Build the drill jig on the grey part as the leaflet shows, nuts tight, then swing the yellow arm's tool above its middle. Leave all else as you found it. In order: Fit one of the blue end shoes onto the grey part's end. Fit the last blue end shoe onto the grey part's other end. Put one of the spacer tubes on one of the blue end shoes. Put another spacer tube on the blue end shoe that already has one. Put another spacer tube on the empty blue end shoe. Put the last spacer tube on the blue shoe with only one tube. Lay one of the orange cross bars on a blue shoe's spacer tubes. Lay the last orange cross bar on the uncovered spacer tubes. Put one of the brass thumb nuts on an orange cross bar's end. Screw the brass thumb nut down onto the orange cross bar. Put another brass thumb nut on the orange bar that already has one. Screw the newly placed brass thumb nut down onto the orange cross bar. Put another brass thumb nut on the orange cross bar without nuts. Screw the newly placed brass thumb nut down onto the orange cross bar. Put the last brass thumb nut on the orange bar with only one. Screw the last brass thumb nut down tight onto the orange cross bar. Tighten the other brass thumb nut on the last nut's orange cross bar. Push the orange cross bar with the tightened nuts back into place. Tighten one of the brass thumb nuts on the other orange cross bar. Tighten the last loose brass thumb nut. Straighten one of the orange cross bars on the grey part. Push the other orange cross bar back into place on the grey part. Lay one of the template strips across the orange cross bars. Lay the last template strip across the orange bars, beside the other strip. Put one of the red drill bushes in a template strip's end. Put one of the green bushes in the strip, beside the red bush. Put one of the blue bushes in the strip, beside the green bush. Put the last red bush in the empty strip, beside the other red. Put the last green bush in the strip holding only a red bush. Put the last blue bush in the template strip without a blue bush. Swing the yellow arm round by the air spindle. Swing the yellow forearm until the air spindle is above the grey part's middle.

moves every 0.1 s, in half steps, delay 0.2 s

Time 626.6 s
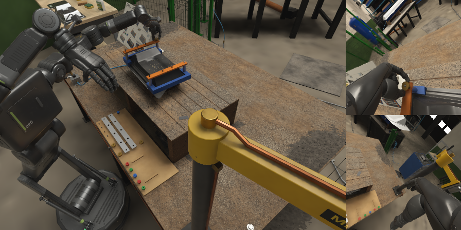C546 R431613399499600500594500466096t515488623i521606624m504606625r487607622l472604602e367594346 L463674591500600500454500411004t499467624i531441625m506455575r490459567l478460560e378642546

Lt515508500i486492500
Lt514506500i486495500
Lt509500500i492501500
Lt504495499i498506499
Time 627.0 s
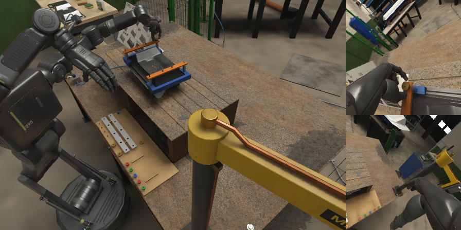C546 R431613399500600500594500466096t515488623i521606624m504606625r487607622l472604602e367594346 L463673591500600500454500411017t510475625i520432626m506455575r490459567l478460560e378642546

Lt501491499i500509499
Lt499492499i501508499
Lt498493499i501507499
Lt497493499i502507499
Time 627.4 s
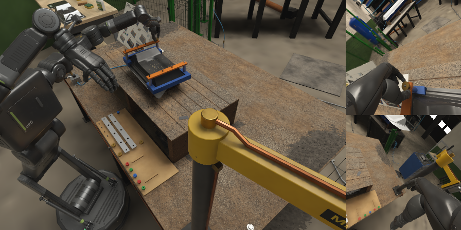C546 R431613399500600500594500466096t515488623i521606624m504606625r487607622l472604602e367594345 L463674591500600500454500411012t516473625i515436625m506455575r490459567l478460560e378642546

Lt496493498i503507498
Lt494492498i505508498
Lt494491499i506508498
Lt494490499i505509498
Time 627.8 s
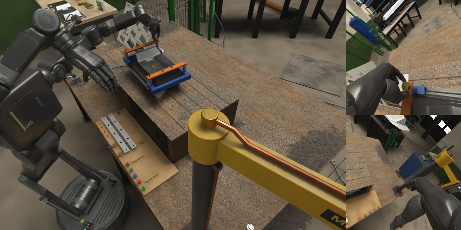C546 R431613399499600500594500466096t515488623i521606624m504606625r487607622l472604602e367594346 L463673591500600500454500411011t512472625i519436626m506455575r490459567l478460560e378642546

Lt496489499i504510498
Lt497490499i502510498
Lt496497500i503504500
Lt496500500i504501500
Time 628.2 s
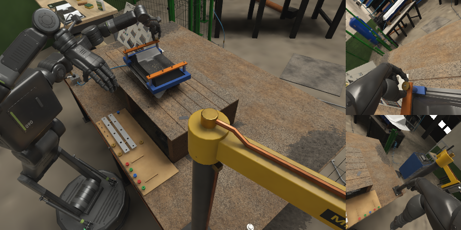C546 R431613399500600500594500466096t515488623i521606624m504606625r487607622l472604602e367594346 L463673591500600500454500411005t503467625i527441626m506455575r490459567l478460560e378642546

Lt495502500i504499500
Lt498504500i501496500
Lt506507500i495493500
Lt513508500i488492500
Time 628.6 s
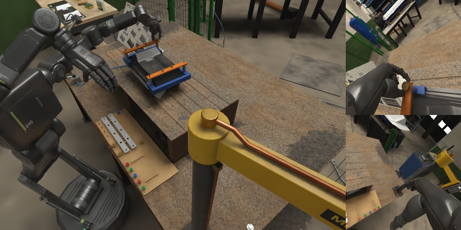C546 R431613399500600500594500466096t515488623i521606624m504606625r487607622l472604602e367594346 L463674591500600500454500411007t497469625i531440626m506455575r490459567l478460560e378642546

Lt516506500i485494500
Lt512502499i490498499
Lt506497499i496504499
Lt502493499i500508499
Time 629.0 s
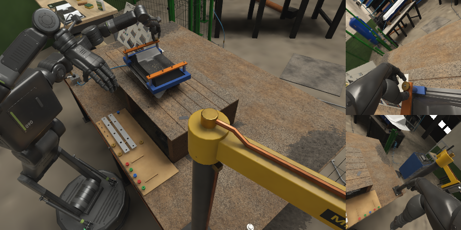C546 R431613399500600500594500466096t515488623i521606624m504606625r487607622l472604602e367594346 L463673591500600500454500411017t515476625i516432626m506455575r490459567l478460560e378642546

Lt500491499i500509499
Lt498493499
Lt497494499i501507499
Lt496493499i503507499
Lt495493499i505507498
